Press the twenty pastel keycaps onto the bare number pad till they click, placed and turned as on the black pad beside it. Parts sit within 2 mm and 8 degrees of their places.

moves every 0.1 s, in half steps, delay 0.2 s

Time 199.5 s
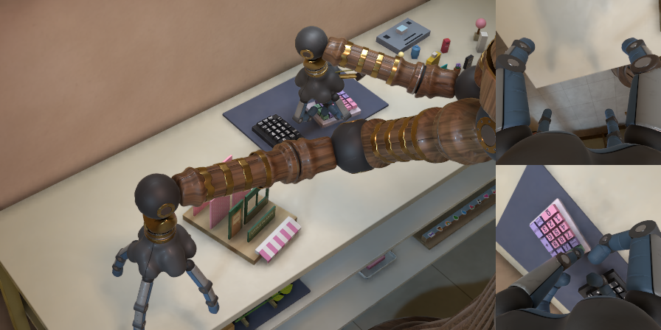C546 R567856647523595519426530440011t500503677i534500632m500534632r466500632e649793600 L470830478500600500539500592195t500610679i610500679m500390679r390500679e566766520

R494482497t500495502e499498513
R492474512t500498501
R491478522t500501500
R493496516
R497514506
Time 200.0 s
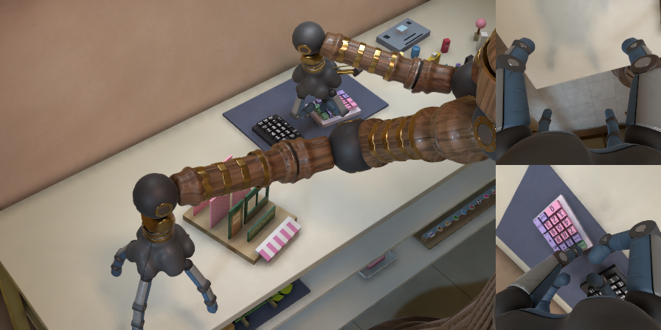C546 R565853650523596518426529439016t500498679i534500632m500534632r466500632e648792604 L470831479500600500539500592195t500610679i610500679m500390679r390500679e565766520

R500532503
R501540501
R501536499
Rt500498500
R498510496
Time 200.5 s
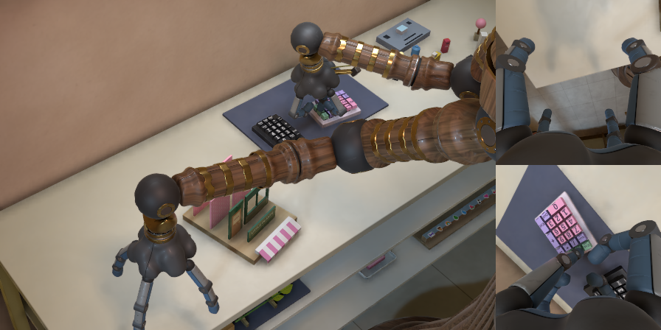C546 R565856652523595519426530440012t500503678i534500632m500534632r466500632e647791605 L470830478500600500539500592195t500610679i610500679m500390679r390500679e566766520

R496482496t500496501
R490474510
R489478523t500499501
R493496516t500501500
R497514506t500501500
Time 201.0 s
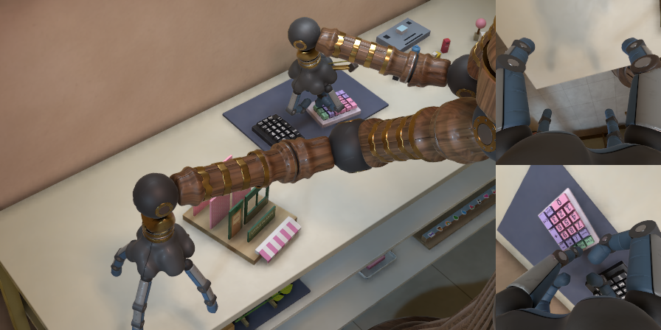C546 R562853654523596518426529439016t500499679i534500632m500534632r466500632e646790609 L470831479500600500539500592195t500610679i610500679m500390679r390500679e565766520

R501536501
R503548500
R503540497
R498540496t500497502
hold
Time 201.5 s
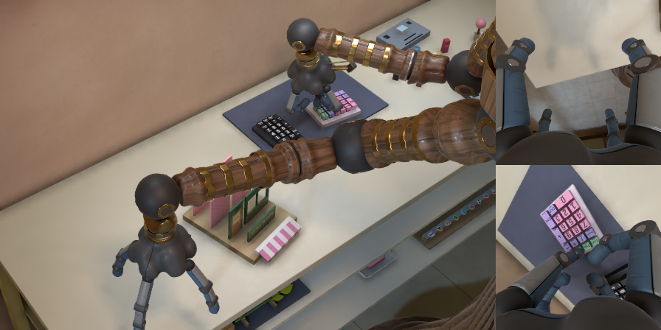C546 R562856656523595519426530440011t500504676i534500632m500534632r466500632e645789609 L471830478500600500539500592195t500610679i610500679m500390679r390500679e565766520

Rt500496503
Rt500495503
R500526494t500494504
R497496494t500493504e504500504
R510472498496500504500t500494503
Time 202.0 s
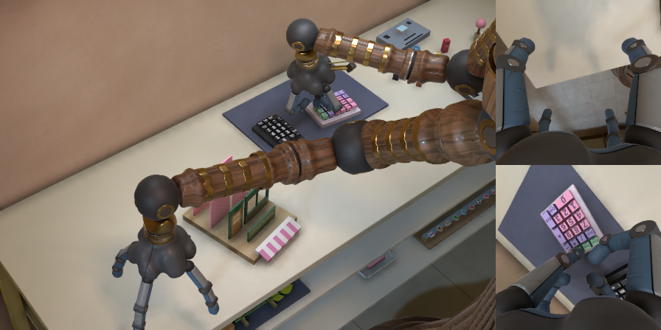C546 R562856656523595519426530439013t500502678i534500632m500534632r466500632e644789610 L470831478500600500539500592195t500610679i610500679m500390679r390500679e565766520

R540458507492500512500t500498501
R564462508485500519500t500502499e549522445
R580478509482500522500t500503498e534532411
R582492511481500523500e510532395
R567500510485500519500e494522418
